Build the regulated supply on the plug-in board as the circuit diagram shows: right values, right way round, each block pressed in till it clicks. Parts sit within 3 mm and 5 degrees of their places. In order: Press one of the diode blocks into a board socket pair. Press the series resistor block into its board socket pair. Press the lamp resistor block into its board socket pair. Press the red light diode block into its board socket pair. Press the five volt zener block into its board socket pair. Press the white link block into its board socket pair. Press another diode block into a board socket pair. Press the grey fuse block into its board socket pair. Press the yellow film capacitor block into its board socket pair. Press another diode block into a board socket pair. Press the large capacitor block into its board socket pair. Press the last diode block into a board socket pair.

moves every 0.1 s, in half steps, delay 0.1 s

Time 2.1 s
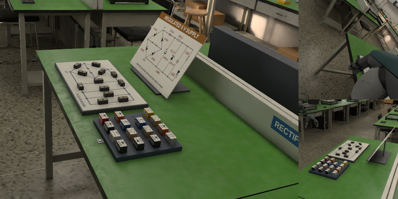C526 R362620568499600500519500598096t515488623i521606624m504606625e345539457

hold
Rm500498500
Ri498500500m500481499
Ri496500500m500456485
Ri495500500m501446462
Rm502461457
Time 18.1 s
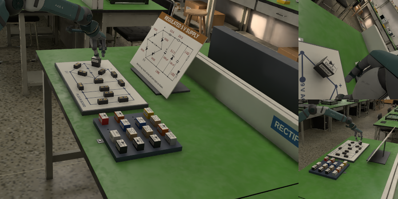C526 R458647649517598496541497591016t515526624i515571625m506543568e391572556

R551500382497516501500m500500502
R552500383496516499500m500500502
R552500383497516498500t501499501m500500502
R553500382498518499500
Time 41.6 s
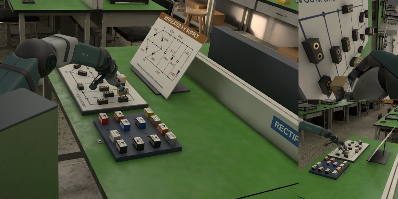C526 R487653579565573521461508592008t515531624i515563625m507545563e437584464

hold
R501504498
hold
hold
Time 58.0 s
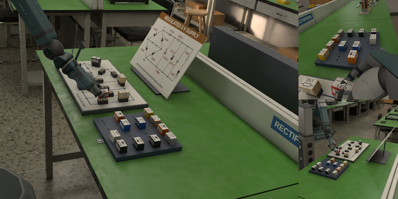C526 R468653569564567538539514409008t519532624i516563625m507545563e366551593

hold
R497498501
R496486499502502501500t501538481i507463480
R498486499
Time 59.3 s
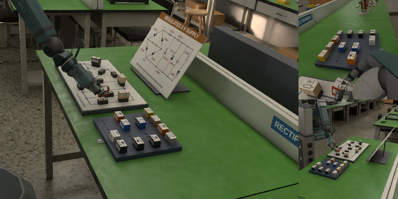C526 R468651568564567538538515409008t517532624i516563625m507545563e364550594

R502502504473478504500
R502508504480484501500
R502512501493494500500
R501514503
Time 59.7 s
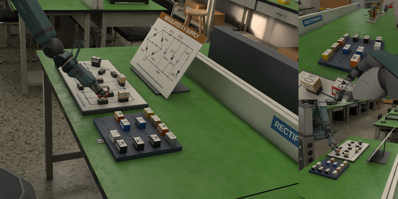C526 R468653569559573535547504412008t517532624i516563625m507545563e365550593

R502514504
hold
hold
hold
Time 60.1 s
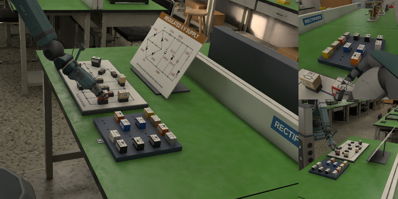C526 R468655569559573535547504412008t517532624i516563625m507545563e366551593

R500518507500498500500t503543476i508459475
R501532510t504546473i510456472
R499540509i510455471
R496544507t505547471i509456472
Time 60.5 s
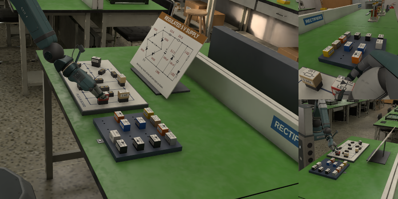C526 R468657570560572535548503412008t518532624i516563624m507545563e368552593

R497546508
R498536506
R502516501
R504498501
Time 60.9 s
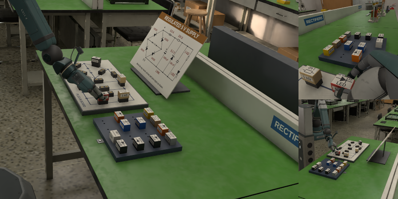C526 R468658570560572535548502413006t522535623i516566624m507545563e369553592

R503496499
R503498499
hold
hold
R502500497t501525489i504474490
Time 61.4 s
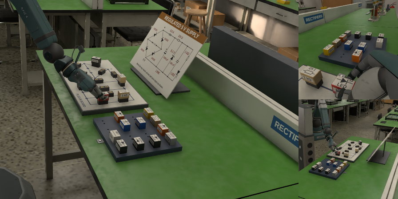C526 R468657570558573535548503413007t519534623i515566624m507545563e368552593

R503498495t501500500i500499500
R503484495t500499500i500503500
R504468498500500500500t500499499i500505500
R506458494493496503500
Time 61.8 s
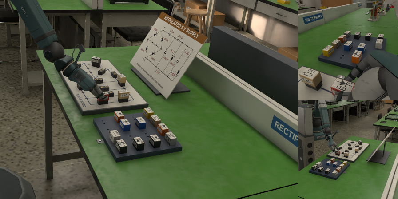C526 R469656569558573535548504412013t518529624i515567624m507545563e368552593

R508456488484488506500i500501500
R515466481468476512500t499494501i500500501m500499505
R518476476454464518500t497493501m500499506
R522486471448458520500t497494501i500501501m500500506
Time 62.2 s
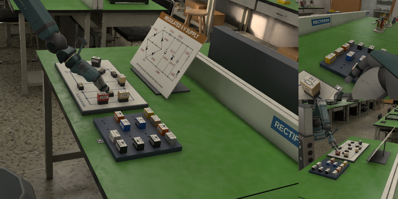C526 R470648566549582529559493420015t518527624i515569625m507545566e364549594

R521492468445456521500m500501504
R520498470445454521500m500500502
R522498471445454521500t499499500m500500502
R521498473445452521500m500500502
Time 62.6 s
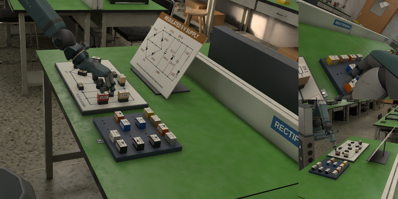C526 R474647559528596505584478450020t516523624i515571626m507545570e366551592

R519498472445452521500
R517502471447452522500m500500502
R517502471447452522500
R518502473447450522500
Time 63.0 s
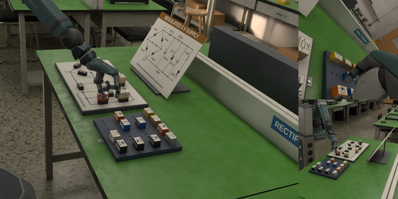C526 R478647551516595474598481491020t515523624i515571626m507545573e370554590

R515502474449452521500m500499501
R512504479460464516500
R507502486474476509500
R503500492487488505500
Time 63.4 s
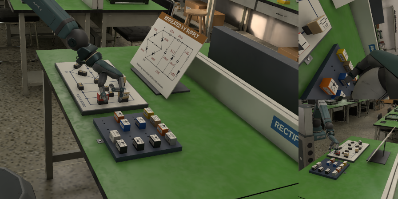C526 R481647546515585449597498525020t515523624i515571626m507544574e374557589

hold
hold
hold
B496500503
B483500513
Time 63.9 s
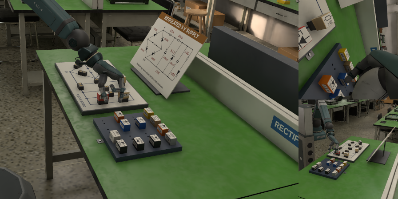C526 R481647545515583446596500528019t515523624i515571626m507544574e374557588

B467499525
R499502497 B455499533
B452499533
B458499530
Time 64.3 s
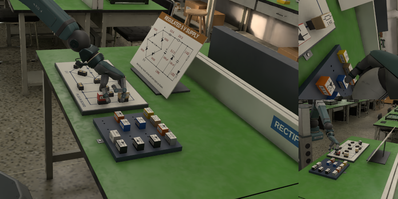C526 R483647543519583448594500534019t515523624i515571626m507544574e374557580

B471499522
R501498503
R501498503
hold
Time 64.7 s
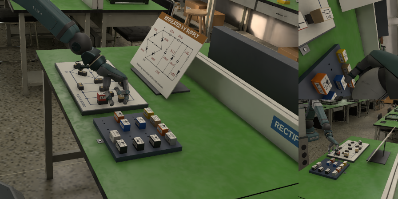C526 R486647541522583449592500540019t515523624i515571626m507544574e374557570

hold
hold
hold
hold
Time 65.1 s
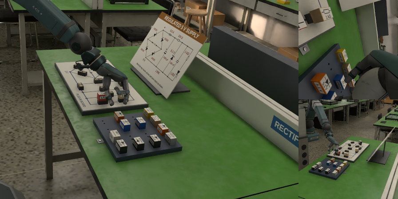C526 R486647541522583449592500540019t515523624i515571626m507544574e374557571

hold
R502510501
R505522503
R506534502498498499500
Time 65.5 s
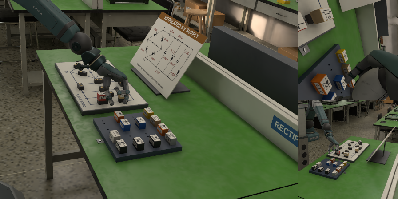C526 R486648541522583449592500540019t515523624i515571626m507544574e375558571

R506540502
R503542502
R503538502t500504501i500494500
R499530502
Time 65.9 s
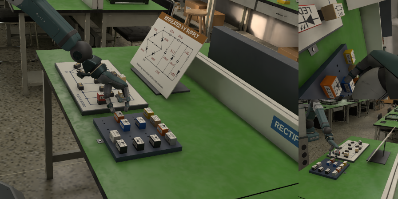C526 R487656542523583449591500541019t515523624i515571626m507544574e378561570

R500520500t500505500i500493500
R500510500t500506500i501494500
Rt500506500i501493500
Rt500509498i501491497
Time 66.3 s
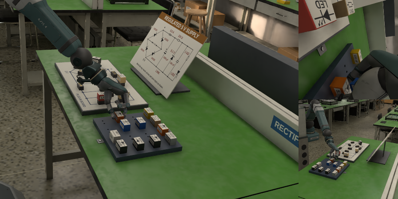C526 R487661542523583449591500541012t515527625i515564626m507544574e380563570

Rt502524491i504476490m500500497
Rt504538482i507464480
Rt505540480i508462478m500500497
R500498500m500500497
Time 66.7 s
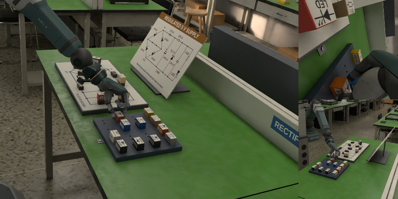C526 R487661542523583449591500541008t515530624i516562625m507544571e380563570

R500490500m500500497
R500476500m500500497
R500454500
R501438503m500500497
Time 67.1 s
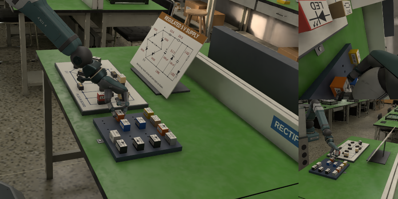C526 R487658542523583449591500541008t515530624i516562625m507544568e379562570

R505438511500498500500
R512450522499496502500m500500497
R531460547499490502500
R547468573497484501500
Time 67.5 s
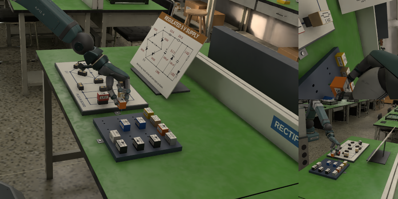C526 R488646544524583449591500542008t515530624i516562625m507544565e376558572

R555484590498482499500m500501498
R556496593498482499500
R545500576498486499500
R530500552498490499500
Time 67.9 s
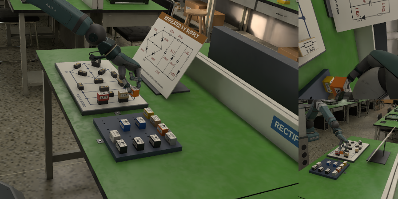C526 R500642561529582451585501553008t515530624i516562625m507545563e381562577

R514500526
R505500511500498500500
hold
R499500502
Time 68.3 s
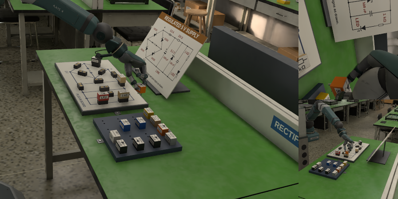C526 R504642568532581451582502557009t515530624i516562625m507545562e383565579

hold
B497500501
B492500505
B485500508
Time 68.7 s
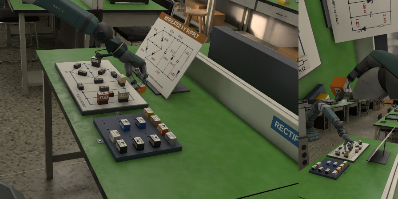C526 R504642568532581452582502558009t515530624i516562625m507545562e383565578

B479500510
B473500512
B467500515
B462500519
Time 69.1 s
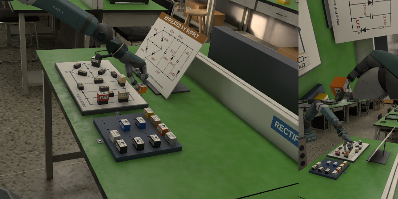C526 R505642567534581453579502561009t515530624i516562625m507545562e383565573

Rt506538481 B457500523
R501500503 B452499527
B447499531
B443499534
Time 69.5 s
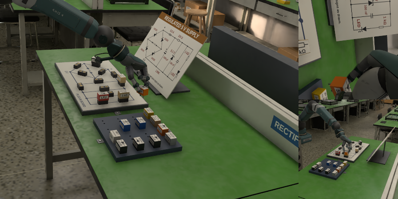C526 R507642562538581456574502567009t516530624i516562625m507545562e385565560

B439499536
B436498540
B433498542
B430498543
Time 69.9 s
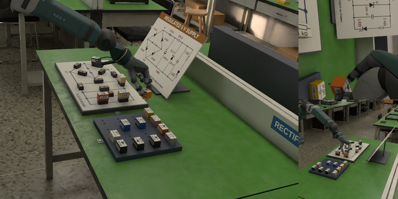C526 R510642556543582461565502576009t516530624i516562625m507545562e390565536

B428497544
R500500500 B426497547
B426497545
B425497545
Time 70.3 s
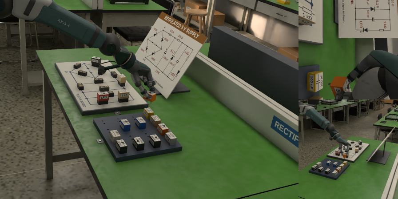C526 R513642551547581467556502583009t516530624i516562625m507545562e396565520

B425497546
B426497546
B427497545
B428497544
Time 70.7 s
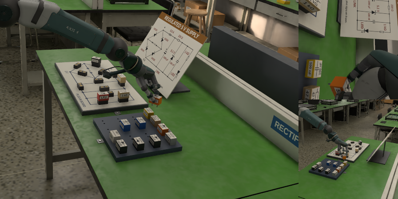C526 R518642545551582473544502590009t516530624i516562625m507545562e406565498

B430497542
B433497541
B436497539
B440497536
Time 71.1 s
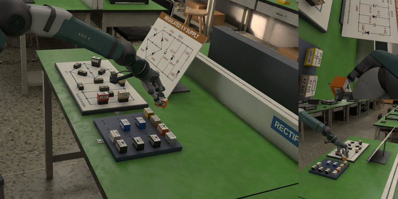C526 R523642541554582480532502595009t516530624i516562625m507545562e418565480

B444498533
B448498530
B452498528
B457498525
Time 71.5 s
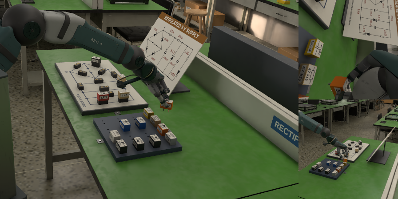C526 R528642538556582487521502598009t516530624i516562625m507545562e432565464

R500500500 B462499521
B468499517
R501500498 B474499514
B480499510
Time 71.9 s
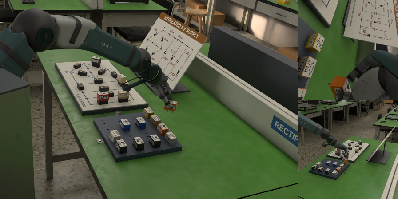C526 R531642537557582490515502599009t516530624i516562625m507545562e439565458

B486500506
B492500504
hold
hold
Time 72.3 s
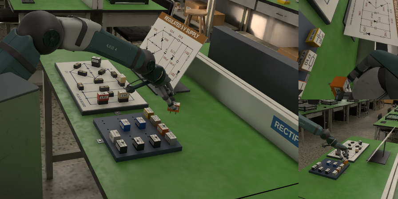C526 R533642535557582490514502599009t516530624i516562625m507545562e443565454

hold
hold
hold
hold
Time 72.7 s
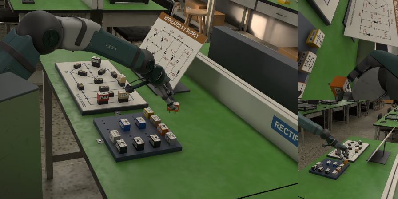C526 R533642535557581491514502599009t516530624i516562625m507545562e443565454

hold
hold
R486500514500496500500
R467500531498492499500
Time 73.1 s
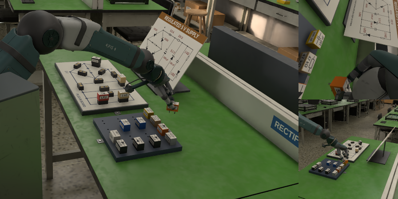C526 R532642536557581491513502599009t516530624i516562625m507545562e443565454

R443500553498486499500
R423500571499482497500
R412500583499478497500
R410500587498478496500
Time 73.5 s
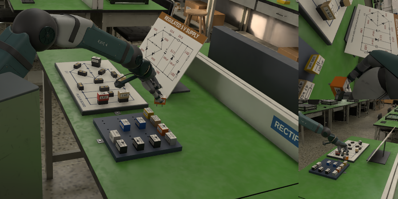C526 R519642549559581497502502600009t516530624i516562625m507545562e439565458

R411500585499478497500
R409500585499478497500
R409500585499478497500
R409500585499478497500
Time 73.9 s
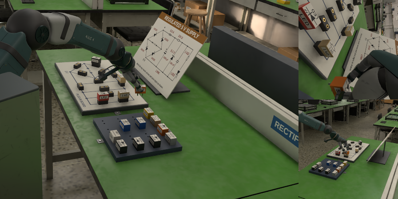C526 R501642567561579505486504599009t516530624i516562625m507545562e433567465

R409500585499480497500
R409500585499480497500
R409500585499480497500
R414500582499480497500
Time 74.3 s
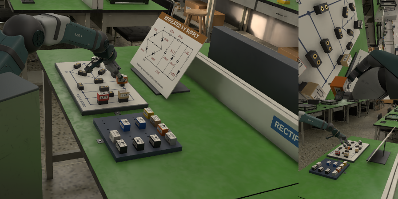C526 R483642586561578514471505596009t516530624i516562625m507545562e427573473

R431500562499486497500
R453500541501490498500
R475498522
R490500508
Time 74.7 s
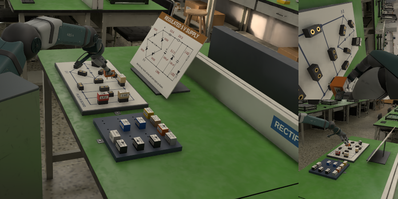C526 R471642598561577520462506592009t516530624i516562625m507545562e423580480

hold
hold
R494504501500498500500
R491512503
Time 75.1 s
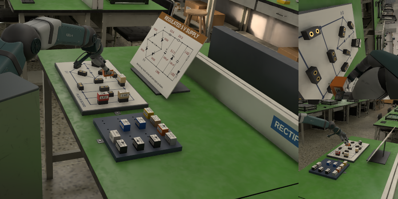C526 R470643598561577520462506592009t516530624i516562625m507545562e423581481

R487520505501496498500
R484526506502494497500
R485530504
R489530502501498498500
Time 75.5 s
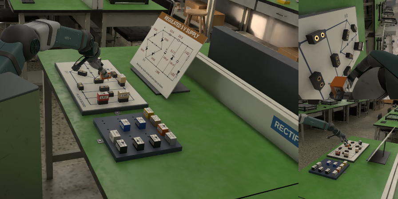C526 R467648600561576522459506591009t516530624i516562625m507545562e422582482

R494524501
R497520501
R500516500
R500512500
